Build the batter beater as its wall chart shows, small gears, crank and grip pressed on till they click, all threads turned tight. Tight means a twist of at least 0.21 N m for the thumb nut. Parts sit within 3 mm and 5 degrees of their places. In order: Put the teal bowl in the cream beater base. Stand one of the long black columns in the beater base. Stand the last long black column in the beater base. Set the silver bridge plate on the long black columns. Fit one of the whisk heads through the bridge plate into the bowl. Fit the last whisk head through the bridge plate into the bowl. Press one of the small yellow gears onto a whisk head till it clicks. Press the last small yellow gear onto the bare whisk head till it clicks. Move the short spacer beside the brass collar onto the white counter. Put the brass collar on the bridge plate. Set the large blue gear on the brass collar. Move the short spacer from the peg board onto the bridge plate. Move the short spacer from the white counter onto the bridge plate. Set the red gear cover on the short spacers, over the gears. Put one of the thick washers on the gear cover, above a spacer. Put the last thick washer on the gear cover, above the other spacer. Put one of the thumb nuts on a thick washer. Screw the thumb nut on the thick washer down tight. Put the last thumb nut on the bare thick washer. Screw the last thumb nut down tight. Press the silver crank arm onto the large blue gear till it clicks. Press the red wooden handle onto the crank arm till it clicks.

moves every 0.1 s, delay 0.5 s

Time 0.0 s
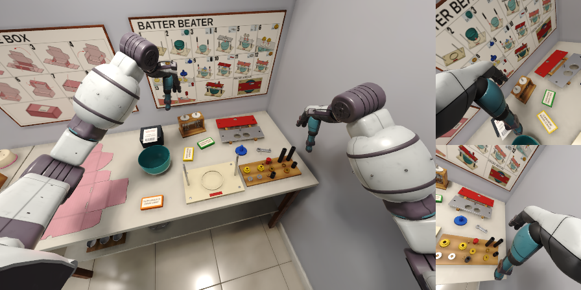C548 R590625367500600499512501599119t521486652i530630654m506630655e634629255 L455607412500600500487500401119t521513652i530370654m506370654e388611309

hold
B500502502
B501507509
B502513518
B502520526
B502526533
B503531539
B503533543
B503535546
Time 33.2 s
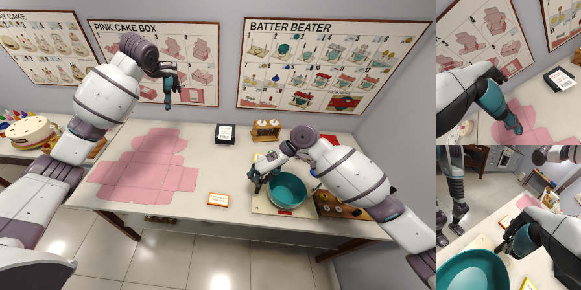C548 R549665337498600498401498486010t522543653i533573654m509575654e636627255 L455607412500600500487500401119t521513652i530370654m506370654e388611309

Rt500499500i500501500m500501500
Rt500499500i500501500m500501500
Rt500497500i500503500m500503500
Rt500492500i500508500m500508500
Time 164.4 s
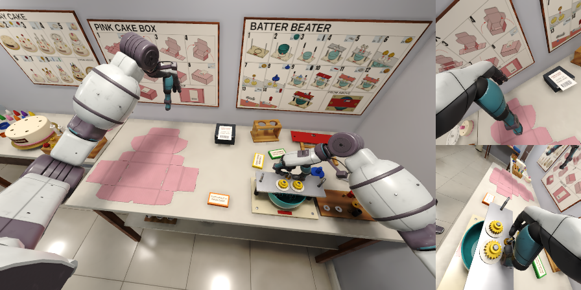C548 R578662343500600500407500537016t524532633i525584635m509554593e642629235 L455607412500600500487500401119t521513652i530370654m506370654e388611309

hold
R500499500
hold
hold
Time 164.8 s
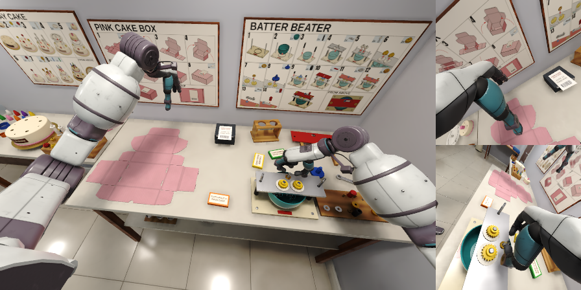C548 R578656343501600500407501537016t524532633i525584635m509554593e644627237 L455607412500600500487500401119t521513652i530370654m506370654e388611309

Rt500499502i500502503m500500501
Rt500492510i500511512m499501514
Rt501479519i501528519m498513538
Rt501467517i505538514m499547555
Rt498465509i507527506m501571544
Ri507512500m502552521
Rt497489499i504506499m502529502
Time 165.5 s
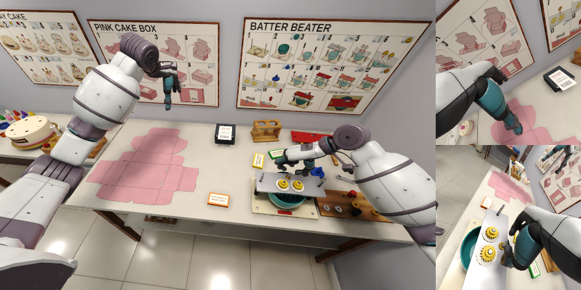C548 R578655343500600500407500537018t524532634i525586638m509554594e644627237 L455607412500600500487500401119t521513652i530370654m506370654e388611309

Rt498495499m501513500
hold
R500499500t500502501i501500500m500497500
R501495500t500506501i500496500m500490499
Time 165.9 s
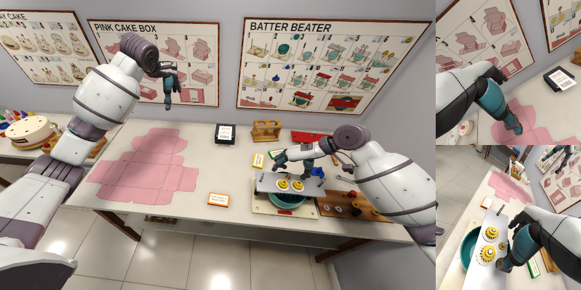C548 R578655343500600500407501537103t524494654i531626655m508610654e644627237 L455607412500600500487500401119t521513652i530370654m506370654e388611309

R501491501t500509501i500493500m500489500
R502488501500501500500t500511500i500492499m500491500
R503488501500502500500t500510500m500491500
R507487503500503500500i500494499m500490500
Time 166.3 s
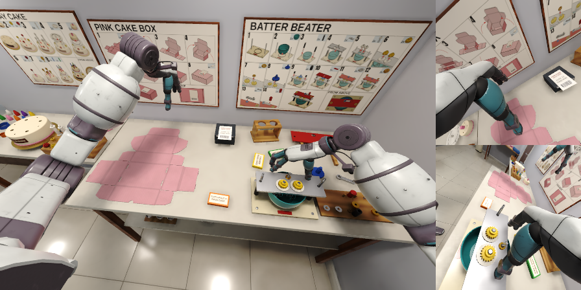C548 R578655343500600500407500537119t521487652i533628654m509630655e644626237 L455607412500600500487500401119t521513652i530370654m506370654e388611309

R511488505500504500500t500503499i500493500m500489500
R515490507500506500500t500506500i500490500m500489500
R517493508500507500500t500509500i500490500m500489500
R520498509500508500500t500511500i500489500m500489500e502499495
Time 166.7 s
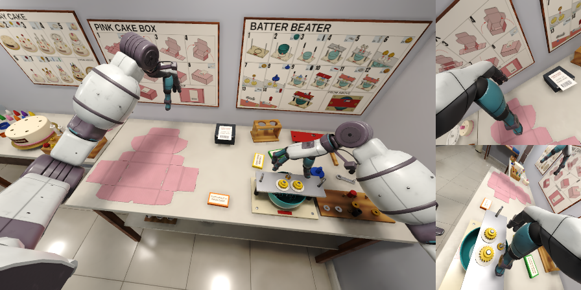C548 R578651344500600500407500538097t522499655i533617655m509616654e645625238 L455607412500600500487500401119t521513652i530370654m506370654e388611309

R523503510500509500500t500511500i500489500m500489500
R526506511500510500500t500511500i500489500m500489500
R526507512500511500500t500510500i500489500m500490500
R526508512501511500500t500510500i500489500m500495500
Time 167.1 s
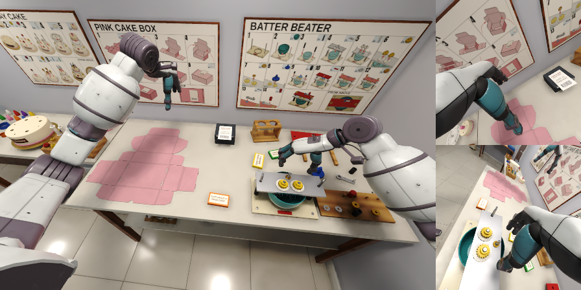C548 R583646346501600500410501544079t522505653i533607655m509602654e647623238 L455607412500600500487500401119t521513652i530370654m506370654e388611309

R526508512501511500500t500510500i500495500m500496500
R526508511501510499500t500509500i500495500
R526508511500510499500t500501500i500498500m500497500
R526509512500511500500t499500500i500499500m501500500
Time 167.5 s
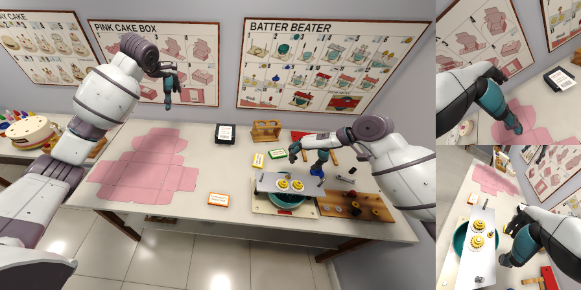C548 R593647350500600499417501556052t522519653i533593655m509588655e648622236 L455607412500600500487500401119t521513652i530370654m506370654e388611309

R525509512501511500500t500502500i500499500m500501500
R525509511501510499500t500504499i500498499m500499499
R526508511501510499500t500502500i500499500m500501500
R526508512500511500500t500501500m500501500
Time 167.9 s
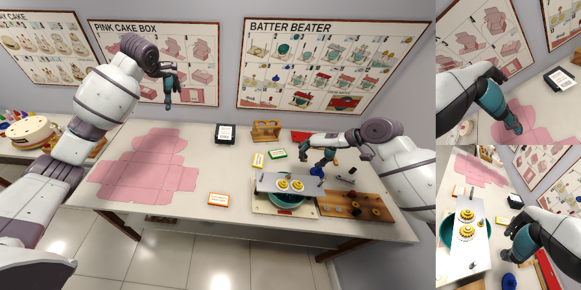C548 R604651355500600500427500568033t522530653i533585655m509583655e648622234 L455607412500600500487500401119t521513652i530370654m506370654e388611309

R525509512500510500500m500501500
R523512511500509499500t500501500
R522515510501509499500
R518516508501508499500
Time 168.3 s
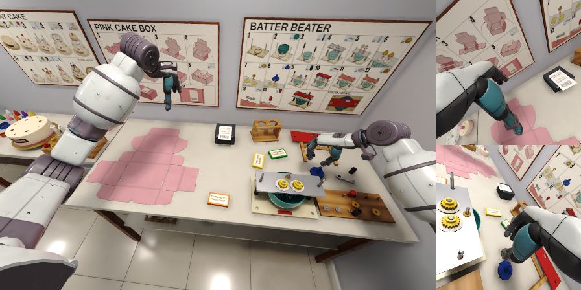C548 R615655360500600500438500579030t522532653i533583654m509583654e648622233 L455607412500600500487500401119t521513652i530370654m506370654e388611309

R516516506501507499500
R511517505500505499500
R507518504500503500500
R504516503500502500500
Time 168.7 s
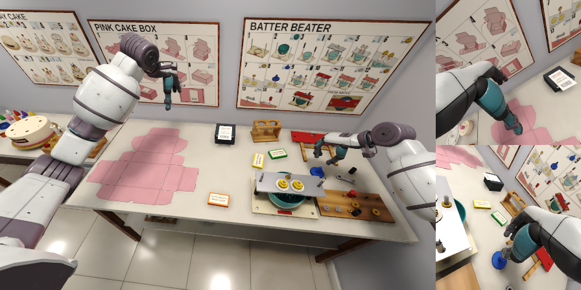C548 R626659365500600499450501587031t522532653i533583655m509583654e647623234 L455607412500600500487500401119t521513652i530370654m506370654e388611309

R503513501
R502511500
R501510500
R501508500
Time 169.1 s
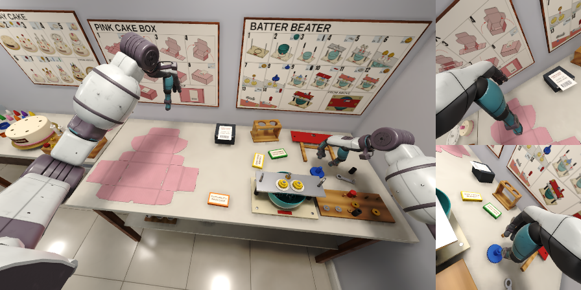C548 R632666368500600499458501591030t522533653i533583655m509583654e646625234 L455607412500600500487500401119t521513652i530370654m506370654e388611309

R501506500
R500505500
R499505500
R500503500
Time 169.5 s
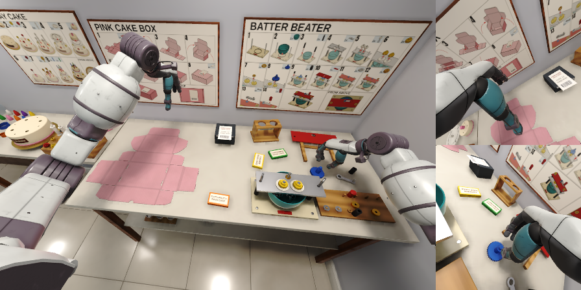C548 R633672368500600499460501591030t522533653i533583655m509583654e645626234 L455607412500600500487500401119t521513652i530370654m506370654e388611309

hold
R500500500501501500500
hold
R500500500500500500500
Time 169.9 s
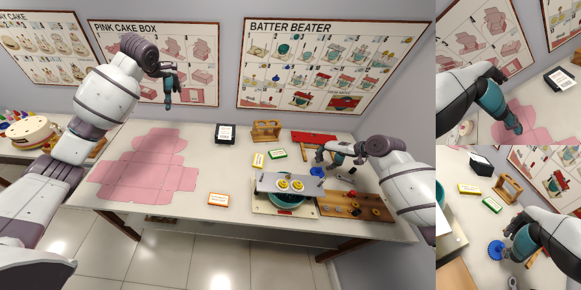C548 R633674368500600499460501591030t522533653i533583655m509583654e644627234 L455607412500600500487500401119t521513652i530370654m506370654e388611309

hold
hold
hold
R500507500
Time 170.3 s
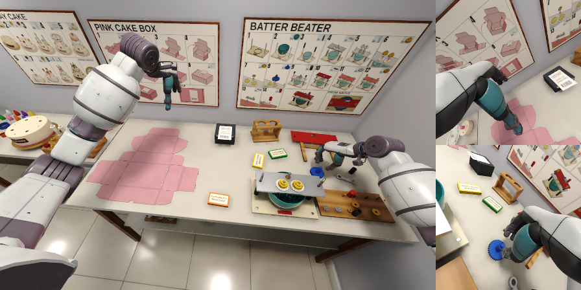C548 R633675368500600500460500592030t522533653i533583655m509583654e644627233 L455607412500600500487500401119t521513652i530370654m506370654e388611309

R500514499
R500519499
R500518500
R500516500
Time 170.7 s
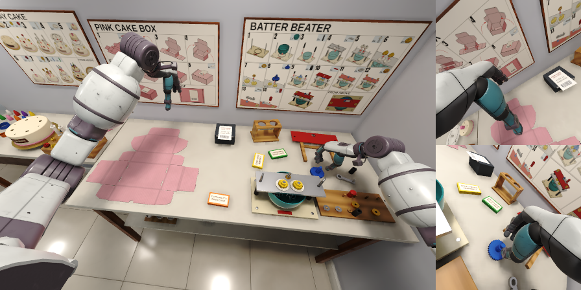C548 R633675368500600500460500592030t522533653i533583655m509583654e644627234 L455607412500600500487500401119t521513652i530370654m506370654e388611309

R500515500
R500511500e494507500
R500508500
hold
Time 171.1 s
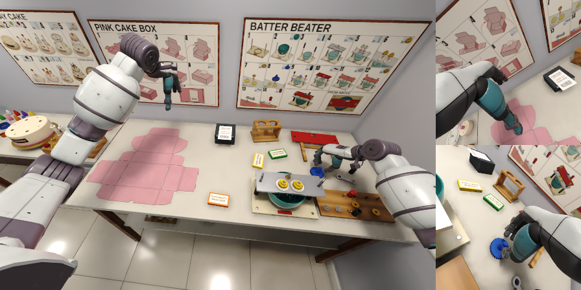C548 R633681368500600500460500592030t522533653i533583655m509583654e642629233 L455607412500600500487500401119t521513652i530370654m506370654e388611309

R500501500
R500500500t500502500i500498500m500499500
Rt500505500i500495500m500496500
Ri500495500
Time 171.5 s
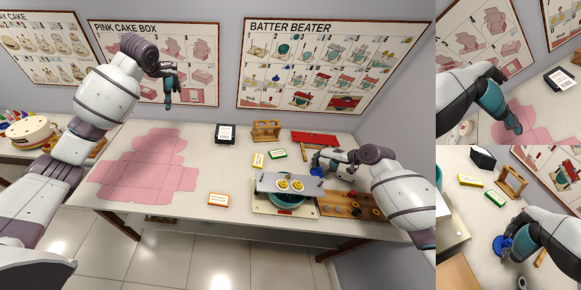C548 R633686368500600500460500592030t522533653i533583655m509583654e640632233 L455607412500600500487500401119t521513652i530370654m506370654e388611309

Rt499505500i500495500m500496500
Rt499504500i500495500m500496500
Rt500504500i500494500m500496500
Rt500505500i500494500m500496501
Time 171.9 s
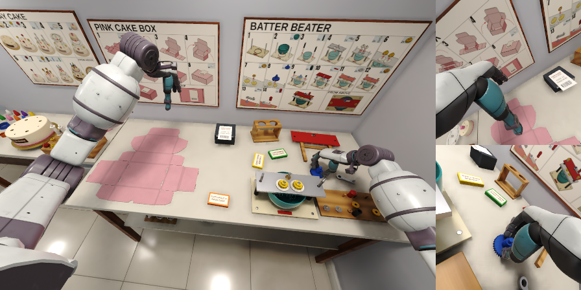C548 R633687368500600500460500592028t522534653i533582655m509583654e640632233 L455607412500600500487500401119t521513652i530370654m506370654e388611309

Rt500499500i500500499m500496501
Rm500495500
Rm500494499
Rt501505499i500498500m500499499
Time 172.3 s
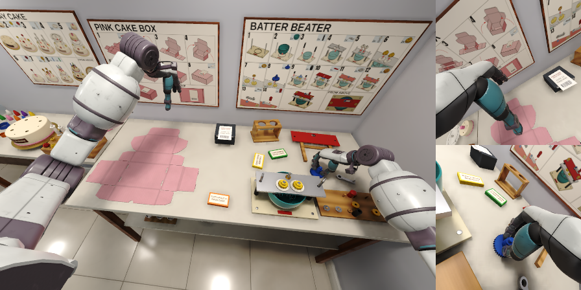C548 R633687368500600500460500592017t521539653i533576655m509577654e640632233 L455607412500600500487500401119t521513652i530370654m506370654e388611309

Rt501511498i500496500m500498499
Rt501512497i499495499
Rt500509498i499496499
Rt500509498i499495499m500496498
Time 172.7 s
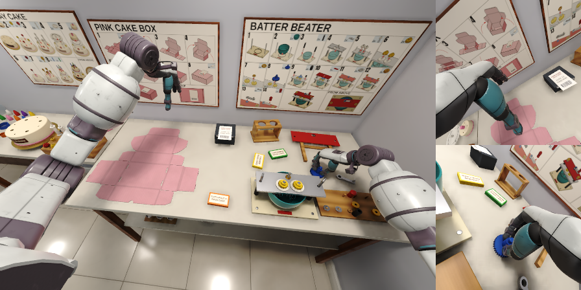C548 R633687368500600500460500592016t521538654i534575654m509573655e640632233 L455607412500600500487500401119t521513652i530370654m506370654e388611309

Rt500510497i499494498m499495497
hold
R500499500
R500491500
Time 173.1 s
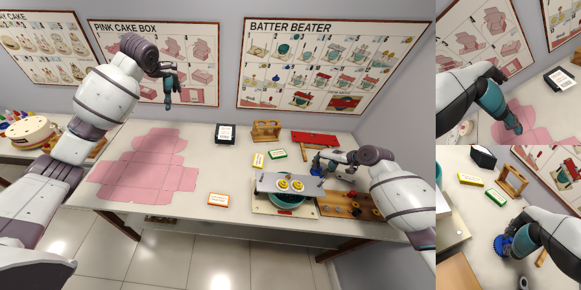C548 R633687368500600500460500592012t522541653i534574655m509573655e640632233 L455607412500600500487500401119t521513652i530370654m506370654e388611309

R499482499
R497474498500499500500
R493470497500497500500
R487467494500495500500t501511497
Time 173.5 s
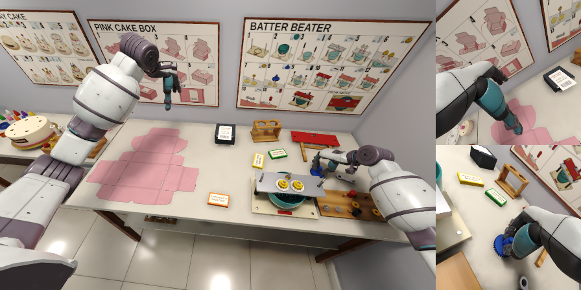C548 R633687368500600500460500592011t521541653i534574655m508572654e640632233 L455607412500600500487500401119t521513652i530370654m506370654e388611309

R481465492500492500500t501512496i499494498m500495498
R473464487499489501500t501514496i499493498m500494498
R466463484499486501500
R462463482499484500500
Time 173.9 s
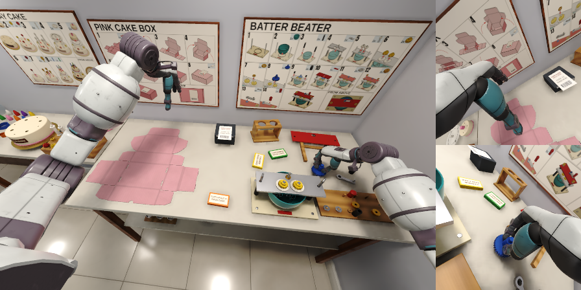C548 R632679367500600500459500591011t521541653i534574654m508572654e643629233 L455607412500600500487500401119t521513652i530370654m506370654e388611309

R461464482499484500500t501513496
R461464482499484501500
R461464482499483501500
R461463482499483501500
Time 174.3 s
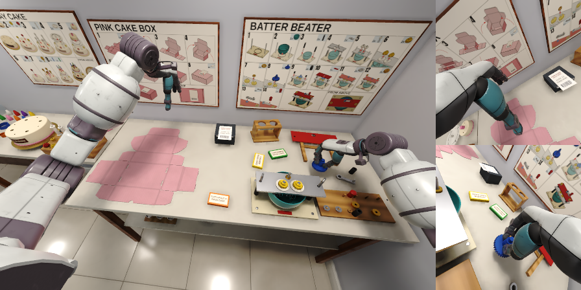C548 R623664363500600500448500585011t521542653i534574655m509573654e647624232 L455607412500600500487500401119t521513652i530370654m506370654e388611309

R461464482499484501500
R460464482499484501500
R460468482499483501500
R463484483499484501500
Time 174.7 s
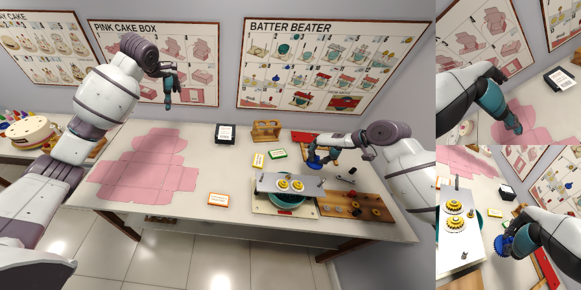C548 R607649355501600500429501571011t521542653i534574655m509573655e650620234 L455607412500600500487500401119t521513652i530370654m506370654e388611309

R468502485499486501500
R478518490499491501500
R490525495500496501500e492513495
R497526498i498492497
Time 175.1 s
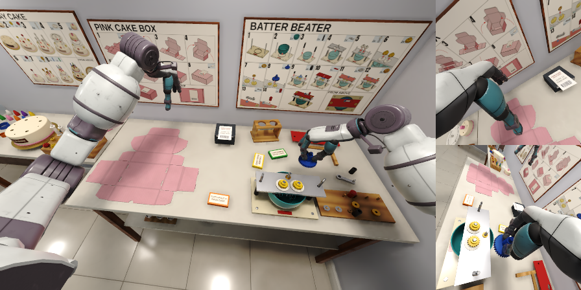C548 R590633348501600500415501552011t521542653i534574655m509573655e650617240 L455607412500600500487500401119t521513652i530370654m506370654e388611309

R499521500
R500512501
R500508500
R500504500
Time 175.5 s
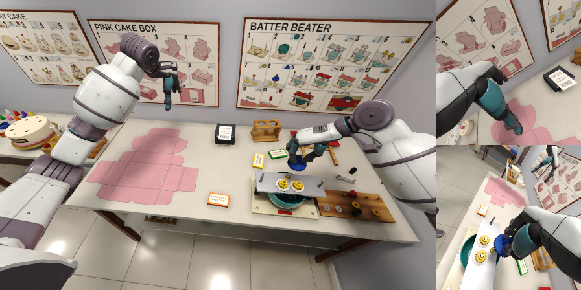C548 R579636342501600500407501537011t521542653i534574655m509573655e647621241 L455607412500600500487500401119t521513652i530370654m506370654e388611309

Rt500512496
R500500500
hold
hold
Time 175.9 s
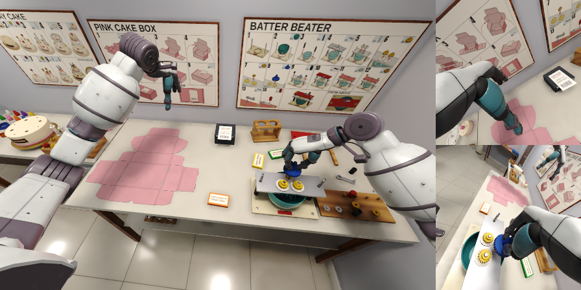C548 R578643342500600500407500537010t521542653i534573654m509573654e646623239 L455607412500600500487500401119t521513652i530370654m506370654e388611309

hold
hold
R501502500501500501500
R501504499501500503500
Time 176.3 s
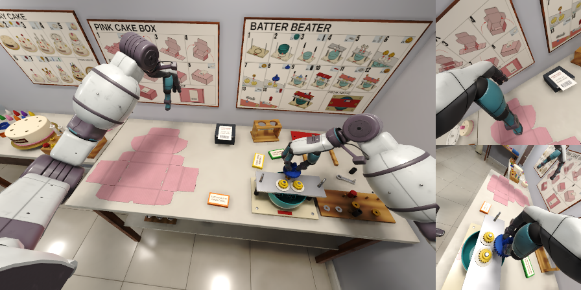C548 R578644342500600500407500537011t521542653i534573654m509573654e646624239 L455607412500600500487500401119t521513652i530370654m506370654e388611309

R501506498502500503500
R501506498502500503500
R501506499
R500506500
R499506500
R500505500
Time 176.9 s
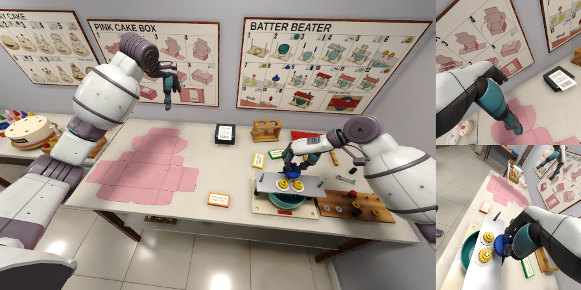C548 R579645342498600501407497537011t521542653i534573654m509573654e646624236 L455607412500600500487500401119t521513652i530370654m506370654e388611309

hold
hold
hold
R500504500
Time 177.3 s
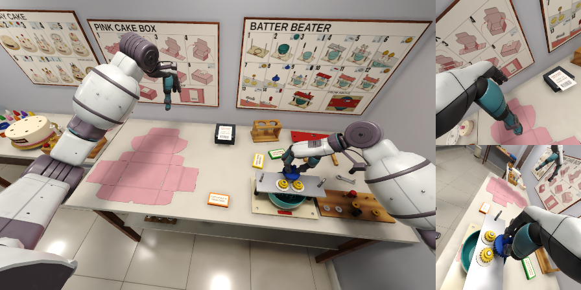C548 R579648342496600503407495537011t521542653i534573654m509573654e645625234 L455607412500600500487500401119t521513652i530370654m506370654e388611309

R500509500
R500511500
R500509500
R500507500
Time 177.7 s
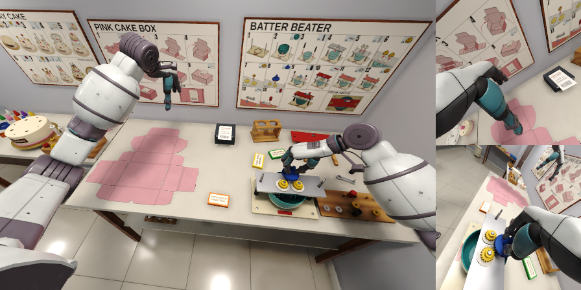C548 R579649342496600503407495537011t521542653i534573654m509573654e645626234 L455607412500600500487500401119t521513652i530370654m506370654e388611309

R500505500t501509498i499494498m500496498
R500503500t500503499i500498499m500498499
Rt500499500i500501500m500501500
hold
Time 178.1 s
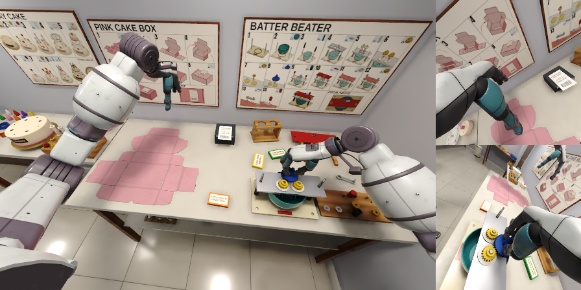C548 R579653342496600503407495537011t521542653i534573654m509573654e645627233 L455607412500600500487500401119t521513652i530370654m506370654e388611309

Ri500501500m500501500
Rt500499500i500501500m500501500
Rt500497500i500503500m500503500
Rt500492500i499508500m500509500
Rt501493500i499508500m500509500
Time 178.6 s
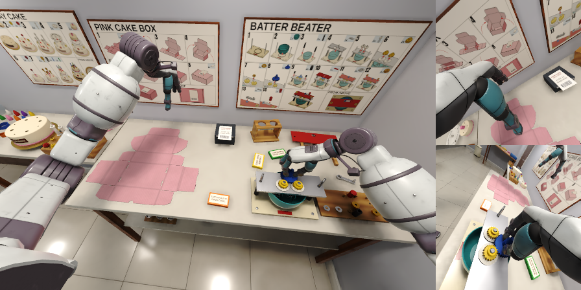C548 R579654342496600503407495537014t521540653i534574654m509574655e644627233 L455607412500600500487500401119t521513652i530370654m506370654e388611309

Rt501497500i500505500m500505500
hold
hold
R500490500
R500479500t500499500
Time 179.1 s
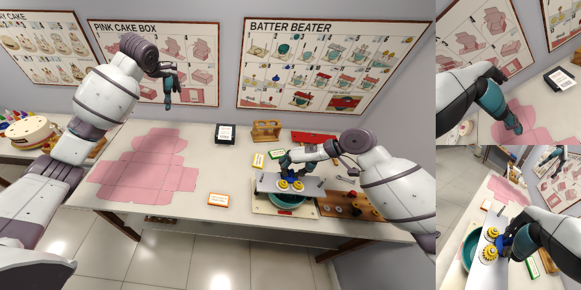C548 R579654342496600503407495537028t521534653i533582654m509582655e644627233 L455607412500600500487500401119t521513652i530370654m506370654e388611309

R500465500
R502456499
R510451496500501500500
R521456491499503500500e514481497
R535473486499506500500
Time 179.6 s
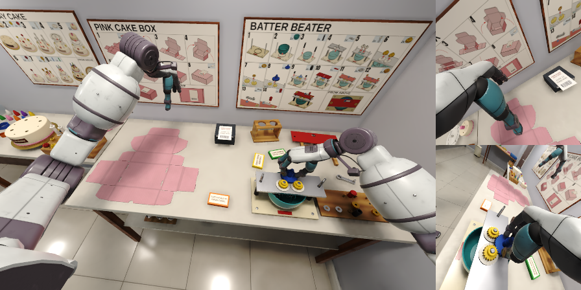C548 R579651342496600503407495537029t521534653i534583654m509583655e645626234 L455607411500600500487500401119t521513652i530370654m506370654e388611309

R546491482499508500500
R551506479499508499500
R552511479499508499500
R551513480499509499500e511486456
